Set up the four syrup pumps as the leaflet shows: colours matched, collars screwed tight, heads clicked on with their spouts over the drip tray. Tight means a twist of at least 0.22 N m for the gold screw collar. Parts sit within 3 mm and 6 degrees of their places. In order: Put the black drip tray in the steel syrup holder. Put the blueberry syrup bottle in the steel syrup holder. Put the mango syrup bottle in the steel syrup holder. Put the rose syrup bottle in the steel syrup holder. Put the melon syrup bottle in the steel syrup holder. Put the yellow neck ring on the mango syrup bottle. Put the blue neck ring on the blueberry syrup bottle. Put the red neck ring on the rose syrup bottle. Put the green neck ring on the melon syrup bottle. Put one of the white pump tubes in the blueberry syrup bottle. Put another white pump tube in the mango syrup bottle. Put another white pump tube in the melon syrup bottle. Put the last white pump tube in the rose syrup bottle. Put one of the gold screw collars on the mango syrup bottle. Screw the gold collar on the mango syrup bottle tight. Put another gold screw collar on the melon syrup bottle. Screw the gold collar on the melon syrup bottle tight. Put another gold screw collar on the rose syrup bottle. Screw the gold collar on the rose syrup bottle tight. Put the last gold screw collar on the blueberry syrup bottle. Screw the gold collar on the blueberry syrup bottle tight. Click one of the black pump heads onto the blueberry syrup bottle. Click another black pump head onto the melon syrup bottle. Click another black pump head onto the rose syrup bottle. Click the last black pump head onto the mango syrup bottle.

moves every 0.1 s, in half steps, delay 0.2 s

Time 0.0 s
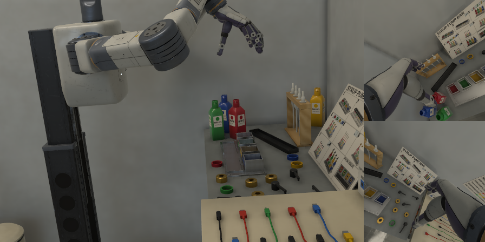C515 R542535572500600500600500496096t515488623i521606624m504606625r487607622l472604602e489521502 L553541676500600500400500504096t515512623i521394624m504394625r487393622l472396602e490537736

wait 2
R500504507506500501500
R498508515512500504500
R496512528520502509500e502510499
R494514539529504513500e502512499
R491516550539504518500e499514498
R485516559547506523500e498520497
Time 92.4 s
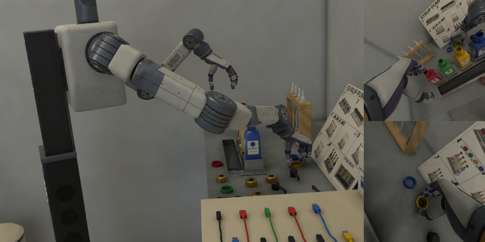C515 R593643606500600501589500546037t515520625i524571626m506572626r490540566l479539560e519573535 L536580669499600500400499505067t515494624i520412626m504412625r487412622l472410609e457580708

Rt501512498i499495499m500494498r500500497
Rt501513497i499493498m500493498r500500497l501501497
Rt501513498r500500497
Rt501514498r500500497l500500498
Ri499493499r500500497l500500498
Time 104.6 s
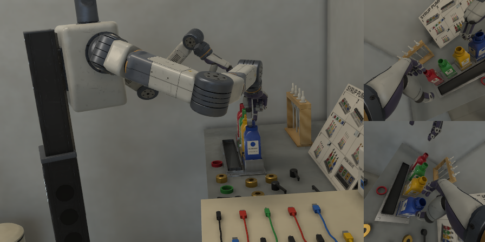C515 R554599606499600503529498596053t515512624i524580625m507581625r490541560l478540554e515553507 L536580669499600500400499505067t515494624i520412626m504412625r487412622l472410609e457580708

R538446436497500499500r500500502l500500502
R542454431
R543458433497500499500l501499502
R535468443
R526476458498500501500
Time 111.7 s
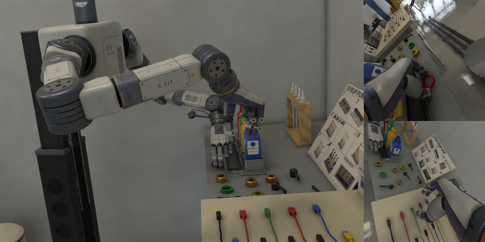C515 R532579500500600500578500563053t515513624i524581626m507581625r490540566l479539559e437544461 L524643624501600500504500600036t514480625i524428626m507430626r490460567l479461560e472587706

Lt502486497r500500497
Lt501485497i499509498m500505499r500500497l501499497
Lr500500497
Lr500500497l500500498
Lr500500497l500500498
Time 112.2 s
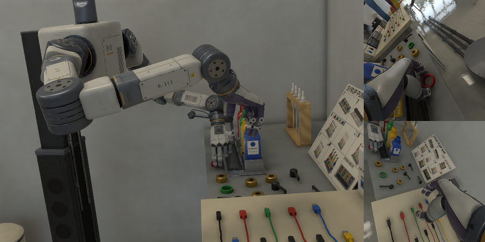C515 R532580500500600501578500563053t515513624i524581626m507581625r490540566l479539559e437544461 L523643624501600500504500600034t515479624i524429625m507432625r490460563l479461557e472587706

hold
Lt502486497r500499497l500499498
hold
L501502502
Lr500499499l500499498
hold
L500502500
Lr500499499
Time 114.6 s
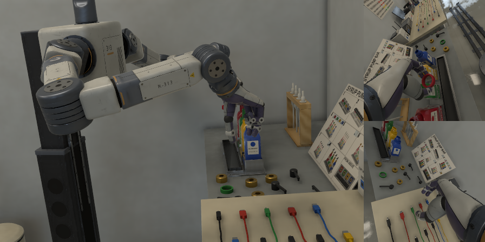C515 R532580500500600501578500563053t515513624i524581626m507581625r490540566l479539559e437544461 L541594651501600500468500595033t515479624i524429625m507432625r490458556l478459551e473562723

L558494589500480500500
L548504574502486499500
L534512552502492499500
L516510525
L504504507
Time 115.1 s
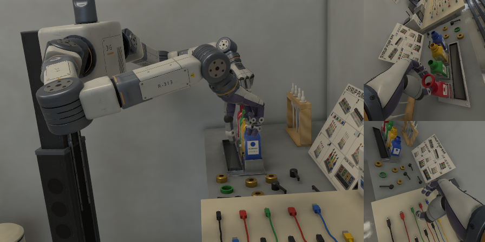C515 R532579500500600501578500563053t515513624i524581626m507581625r490540566l479539559e437544461 L555593673501600500454500589033t515479624i524429625m507432625r490458556l478459551e472558725

hold
hold
L504504500
L509508499
L509520499
L504530500
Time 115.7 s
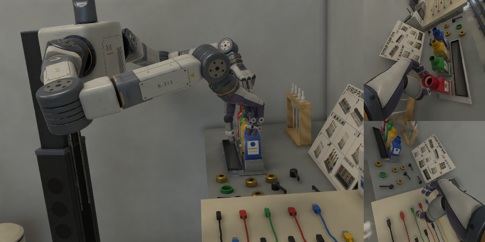C515 R532579500500600500578500563053t515513624i524581626m507581625r490540566l479539559e437544461 L557594675501600500453500588033t515479624i524429625m507432625r490458556l478459551e473559725

L502542499
L500548500
L500540500
L500526500
hold
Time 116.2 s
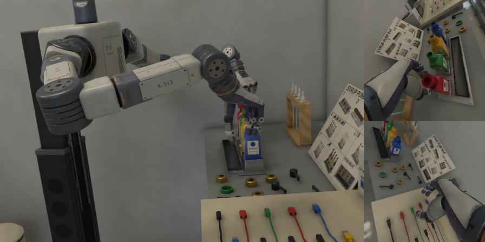C515 R532579500500600500578500563053t515513624i524581626m507581625r490540566l479539559e437544461 L558603675500600500453500588033t515479624i524429625m507432625r490458556l478459551e473563723

L500504500
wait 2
L500502500t502489498i499507499m500503499
L500500500t501496500i500502500m500501500
Lt500501500i500499500m500499500
L500494500t500503500i500497500m500497500
L500468500t500505500i500495500m500495500
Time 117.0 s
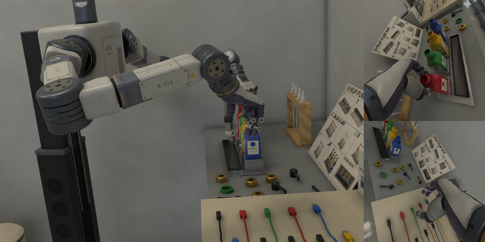C515 R532580500500600501578500563053t515513624i524581626m507581625r490540566l479539559e437544461 L558606675501600500453500588034t515479624i524429625m507432625r490458556l478459551e473564723

L500440496t500516500i500483500m500481500r500500503l500501504
L492426476500502500500t500512500i499486500m500484500r500501504l500501503
L485426453501504502500i499491500r500502507l501502506
L477452425501506502500r500501504l500500503
L473480404500506500500r500500504l500500503
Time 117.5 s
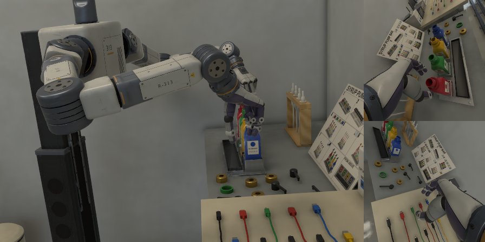C515 R532579500500600500578500563053t515513624i524581626m507581625r490540566l479539559e437544461 L558595673501600500454500589062t515492624i524414626m507416625r490458558l478459553e474560724

L469500394498506501500r500500502l500500502
L470508396498506501500r500500502
L468514395498506501500r500500502
L468514395500506500500r500500502l501500501
L469514394500506500500
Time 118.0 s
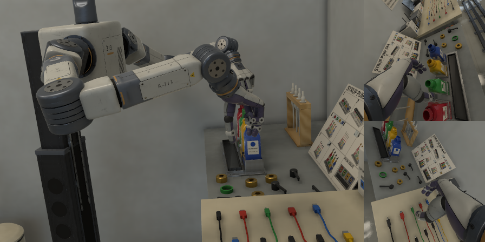C515 R532580500500600500578500563053t515513624i524581626m507581625r490540566l479539559e437544461 L550590649500600501459499591066t515494624i524413626m507413625r490459564l478460558e481565718

L469514394500506500500r500501501l501500501
L469514394500506500500
L469514394
L469514397497504499500
L468514395497506499500
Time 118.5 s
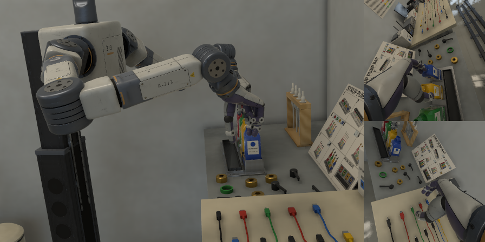C515 R532579500500600500578500563053t515513624i524581626m507581625r490540566l479539559e437544461 L542594621500600501464499593066t515494624i524413626m507413625r490460566l479460559e490575705

L468514395500506500500
L469516397500506500500
L469518397500506500500
L470524399500506500500
L471540405500506500500
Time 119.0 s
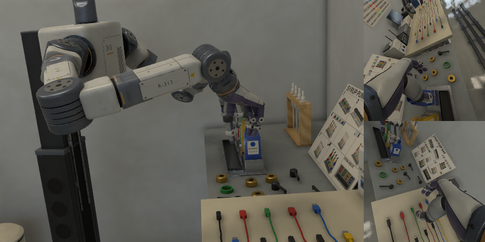C515 R532580500500600500578500563053t515513624i524581626m507581625r490540566l479539559e437544461 L534598594500600501468499595066t515494624i524413626m507413625r490460566l479460559e498583685

L475556414497506499500
L478576431497506499500
L485590450499506498500
L490602469500506500500
L496602486498506501500
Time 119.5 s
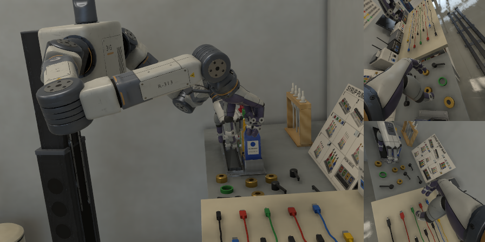C515 R532580500500600500578500563053t515513624i524581626m507581625r490540566l479539559e437544461 L527610570500600501473499596066t515494624i524413626m507413625r490460566l479460559e499590667

L498590497
L499568503499502498500
L501538502
hold
L500500500
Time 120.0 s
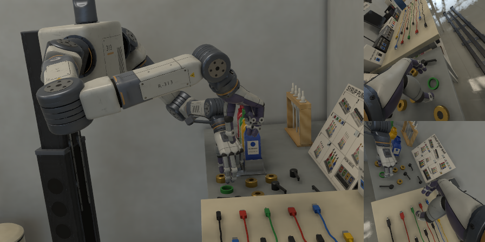C515 R532580500500600500578500563053t515513624i524581626m507581625r490540566l479539559e437544461 L525632565499600500477499597066t515494624i524413626m507413625r490460566l479460559e492596665

hold
L500504500t500493500i500505499m500506500
L503520498t500487500i500511499m500512500
L505536497500502500500i500511500m500512500
L503540498t500489500i500512500m500512500
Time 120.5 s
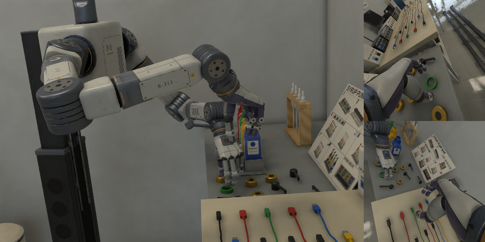C515 R532580500500600501578500563053t515513624i524581626m507581625r490540566l479539559e437544461 L526635566500600500477500597064t515493624i524414626m507414625r490460566l479460559e492596665

L502532499t500490500i500512500m500511500
L500518500t500491500i500505500m500505500
Lt500500499i499500500m499500500
Lt501494498i499502499m500501499r500500498l500500499
Lt502489497i499506498m500505498r500500497l500500497
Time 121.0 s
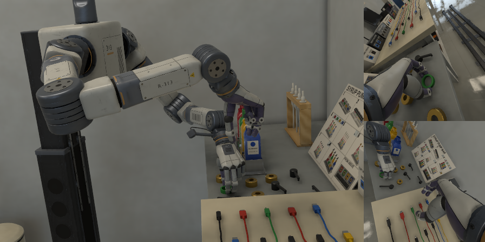C515 R532579500500600500578500563053t515513624i524581626m507581625r490540566l479539559e437544461 L526643565500600500478500598036t515480625i524428626m507430626r490460566l479460559e490598664

Lt502487498i499507499m500506498
L500502500t501486498i499508499m500506498r500500497
Lt501487498r500500497l501499498
Ll501499498
Lr500500497l501499498
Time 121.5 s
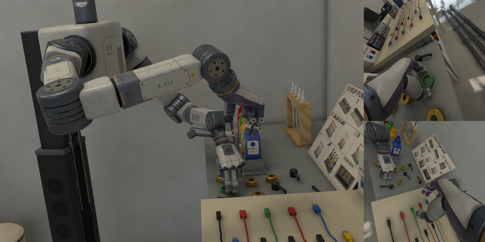C515 R532580500500600500578500563053t515513624i524581626m507581625r490540566l479539559e437544461 L526643565500600500478500598035t515479624i524428625m506430625r490460564l479460557e490598664

Ll500500498
Lr500499497l500500498
hold
L500498500r500499498l500499498
L500472500500498500500
L501442502
L501412509500494500500r500499499
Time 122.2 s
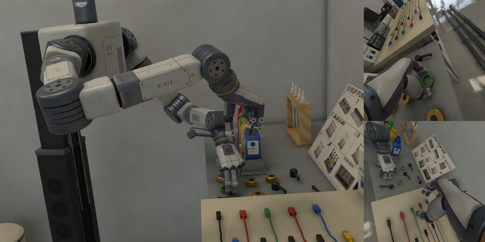C515 R532579500500600500578500563053t515513624i524581626m507581625r490540566l479539559e437544461 L526643565500600500478500598035t515479624i524428625m506430625r490459558l479459552e490598664

L499398522500492500500
L499398543500492500500
L498408560500492500500r500499499
L498424579501492502500
L497440594501494502500
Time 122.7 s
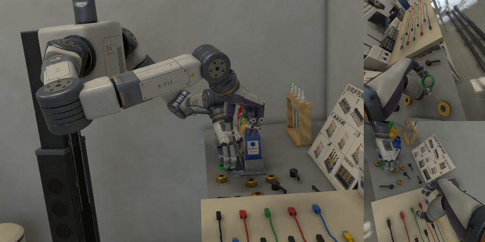C515 R532580500500600501578500563053t515513624i524581626m507581625r490540566l479539559e437544461 L526622570500600500473500596035t515479624i524428625m506430625r490458557l478458551e494594668

L497456605501494502500
L499466609500494500500
L507472609501494502500
L513474608501494502500
L525474605499492503500e465454583
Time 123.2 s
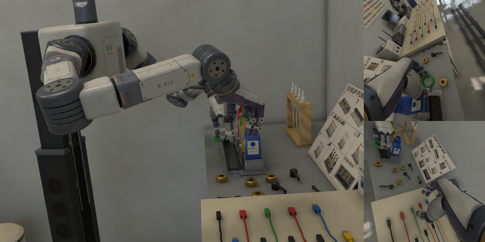C515 R532580500500600501578500563053t515513624i524581626m507581625r490540566l479539559e437544461 L526607594501600500467500594035t515479624i524428625m506430625r490458556l478458551e492586690

L534472604500492500500e463450577
L545472602500494500500
L552474595500494500500
L561474590501494502500
L568474587501492502500
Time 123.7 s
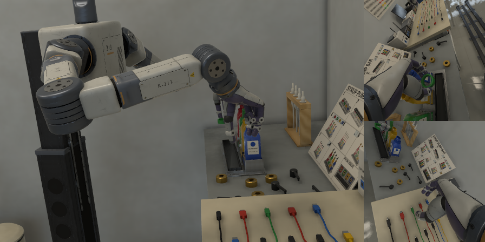C515 R532579500500600501578499563053t515513624i524581626m507581625r490540566l479539559e437543461 L533599622500600499461501592035t515479624i524428625m506430625r490458556l478458551e483573711

L570476586500492500500
L569480584502492499500
L558492570502494499500
L544506552500496500500
L524508527500498500500
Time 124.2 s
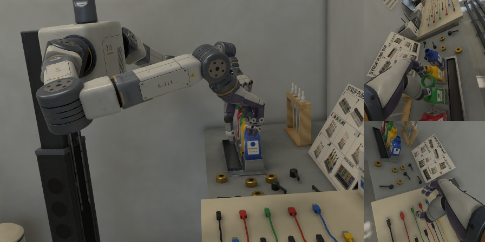C515 R532580500500600501578500563053t515513624i524581626m507581625r490540566l479539559e437543461 L550593645500600500455500589035t515479624i524428625m506430625r490458556l478458551e481563719

hold
L500500500
hold
hold
L502506499500500504500
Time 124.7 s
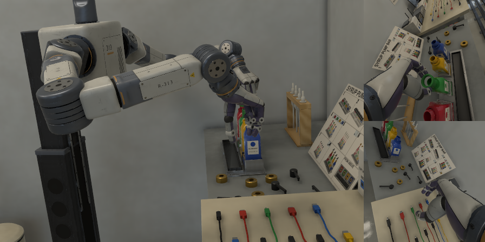C515 R532580500500600500578500563053t515513624i524581626m507581625r490540566l479539559e437543461 L556594652500600500454500589035t515479624i524428625m506430625r490458556l478458551e481562719

L506512499498500508500
L506522499
L503534501499500503500
L500544500t500487497m500505499r499499500
L500546500
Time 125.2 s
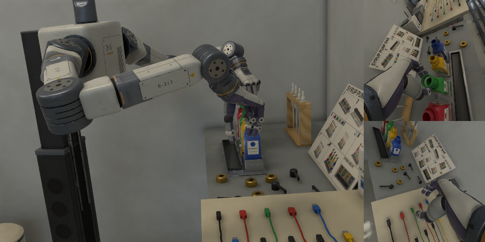C515 R532580500500600500578500563053t515513624i524581626m507581625r490540566l479539559e437543461 L557596652496600499454499589035t515479624i524428625m506430625r490458556l478458551e482564718

L500536500
L500524500
hold
L500504500
hold
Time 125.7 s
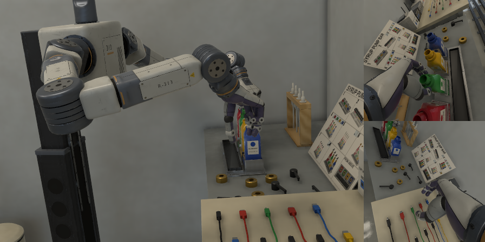C515 R532579500500600500578500563053t515513624i524581626m507581625r490540566l479539559e437543461 L557605652496600499454499589035t514479624i524428625m506430625r489457556l478458551e481567717

hold
Lt501494499i500504499m500503499
L500502500t500499500i500500501m500500501
L500500500t500502500i500498500m500498500
L500494500t500502500i500497500m500497500
L500468500
L504442502500498500500
L528434506500490500500m500498500r500501502l500501502
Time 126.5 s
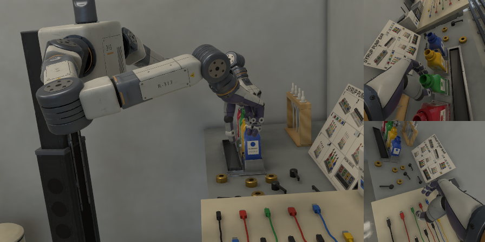C515 R532580500500600501578500563053t515513624i524581626m507581625r490540566l479539559e437543461 L557605652496600499454499589038t514481624i524426626m506429625r489457556l478458551e481567717

L552442512500482500500m500498500r500500504l500501503
L569458516502472499500t501500500r500501504l501503504
L577472518502466499500r501503504l501501505
L585478520501464497500r501503504
L594478522501464497500r500501505l500500503
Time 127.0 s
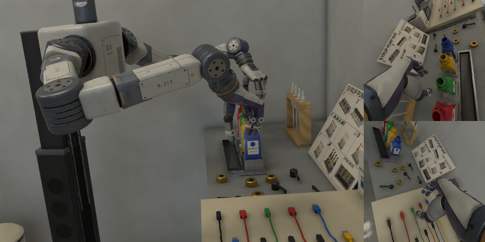C515 R532579500500600500578500563053t515513624i524581626m507581625r490540566l479539559e437543461 L566591654496600499443499582042t514482624i524425626m506425625r490458560l478460554e488564714

L599480523502464499500
L602480524503464498500t500500501r500500502l500500502
L602482524502464496500r500500501
L596484522502464496500
L584488521502464496500
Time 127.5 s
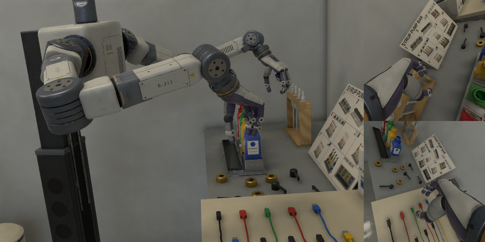C515 R532579500500600500578500563053t515513624i524581626m507581625r490540566l479539559e437543461 L588586659497600498422498562042t515482624i524425626m506425625r490460565l478461559e501562703

L572494517502464496500
L563504515502472496500
L555512513503484498500
L536510508502492499500
hold
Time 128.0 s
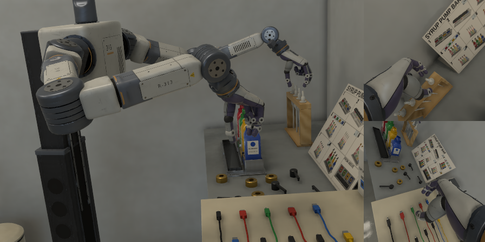C515 R532579500500600500578500563053t515513624i524581626m507581625r490540566l479539559e437543461 L610583664499600499406499534042t515482625i524425626m506425625r490460566l478461560e513556691

hold
hold
hold
L500520500502502499500t500494500i500505500m500505500
L500540500
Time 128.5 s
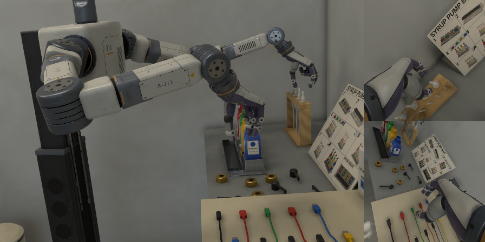C515 R532579500500600500578500563053t515513624i524581626m507581625r490540566l479539559e437543461 L616584666499600500404500529042t515482625i524425626m506425625r490460566l478461560e515554687

L500554500t500494500i500506500m500505500
L500554500499500498500t500495500i500506500m500505500
L500544500t500495500i500506500m500505500
L499530498t500494500i500506500m500505500
L499514498t500494500i500506500m500505500
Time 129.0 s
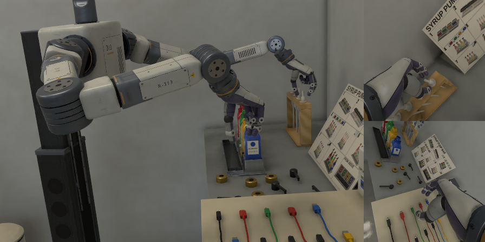C515 R532580500500600501578500563053t515513624i524581626m507581625r490540566l479539559e437543461 L616594666500600500405500530029t515475625i524431626m506431625r490460566l478461560e514558687

Lt500495500i500506500m500505500
Lt500494500i500506500m500505500
Lt500494500i500506500m500505500
Lt500494500i500506500m500505500
Lt500499499i499501499m500505500
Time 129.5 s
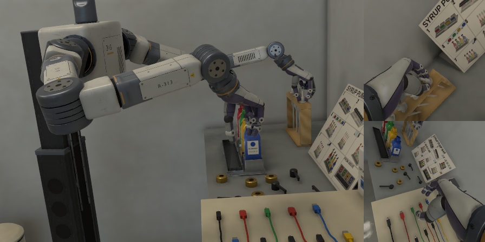C515 R532580500500600501578500563053t515513624i524581626m507581625r490540566l479539559e437543461 L616598666500600500405500530013t515468625i524440626m506438625r490460566l478461560e513560686

Lt500496499i499504499m500501500
Lt501491497i499505498m500502498r500500499l501500499
Lt501486496i499507498m500503498r500500497l501500497
Lt501488496
Lr500500497
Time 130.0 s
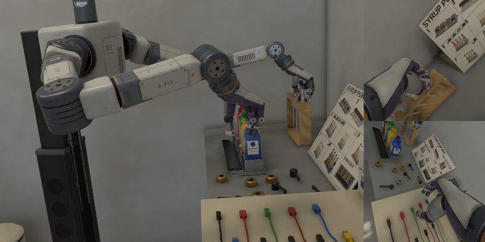C515 R532580500500600500578500563053t515513624i524581626m507581625r490540566l479539559e437543461 L616598666500600500405500530008t515466625i524443626m506442625r490460566l479461560e513560686

Lt502489497r500500497l500500498
Ll501500498
Lr500500497l501499498
L502496499r500500497l500499498
L502470499
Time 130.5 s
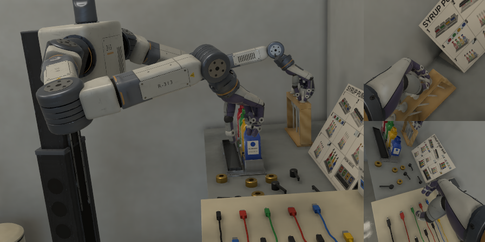C515 R532579500500600500578500563053t515513624i524581626m507581625r490540566l479539559e437543461 L616598666500600500405500530006t514464625i525443626m506442625r490460561l479460555e513560686

L500440500r500499498l500500498
L501410502
L498398501t503489497m499505498r500499498l500499498
L500388500
L500390500
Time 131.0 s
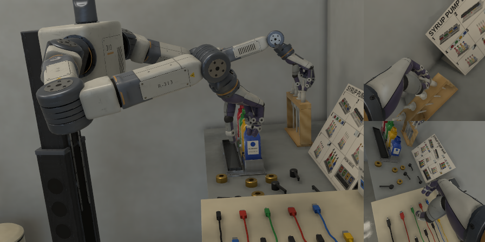C515 R532580500500600500578500563053t515513624i524581626m507581625r490540566l479539559e437543461 L616587666501600500405501530006t514464625i525443626m506442625r490460558l479460553e515556687

L500388500i498507498m500504498r499499499
L495394496
L472416475500506500500r500498499e505464508
L448444450500514500500i498508497e491498520
L428468434500520500500t502488496e486522523
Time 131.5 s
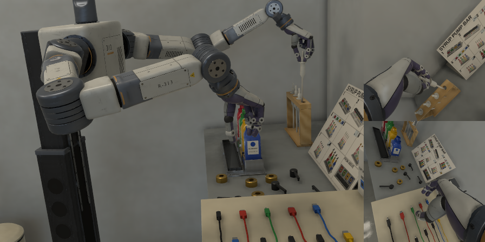C515 R532580500500600500578500563053t515513624i524581626m507581625r490540566l479539559e437543461 L615555665501600500405501530006t515464625i525443626m506443625r490458556l478459551e519542685

L421486427500522500500t502487496i498509497m500505498e484532519
L420496425501520502500e485530517
L419498423499520503500
L419500423499518503500
L416498423498518501500
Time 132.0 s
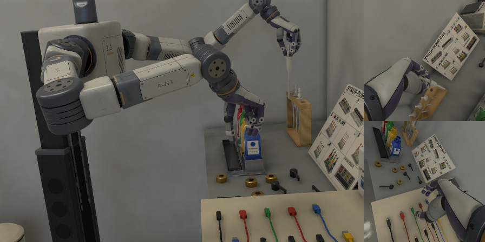C515 R532580500500600501578500563053t515513624i524581626m507581625r490540566l479539559e437544461 L596549647501600501411501546005t515464625i525443626m506443625r490457556l478459551e516546691

L416498423498518501500
L419498423499518503500
L419498423499520503500
L419500423498520501500
L419504423498522501500
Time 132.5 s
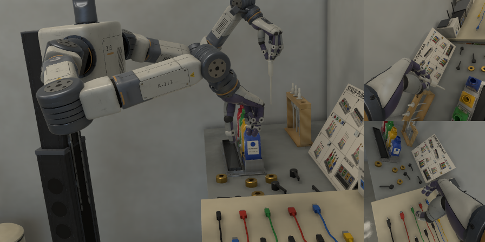C515 R532579500500600500578500563053t515513624i524581626m507581625r490540566l479539559e437544461 L575548627501600500420501560005t515464625i525443626m506443625r490457556l478459551e514552690

L424506427501522502500
L436514439501518502500
L454518456498510501500
L474516476498504501500
L490506492
